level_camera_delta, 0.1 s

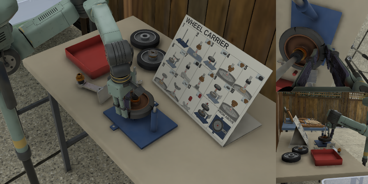R -45 831 865, 5 100 8, -59 9 -80, 22. Base. Camera 915, 0 66 75, 100 0 0

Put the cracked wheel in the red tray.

R500469500501500499479 B500500500
